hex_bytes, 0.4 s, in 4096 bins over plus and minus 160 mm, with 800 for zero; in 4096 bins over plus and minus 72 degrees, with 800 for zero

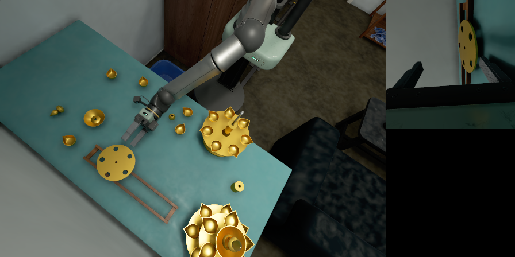R -129 734 248, -56 18 -81, 10 98 15, 110. Camera 808, 13 91 39, 99 -15 0

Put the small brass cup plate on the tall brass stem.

80182D8C7800800800000
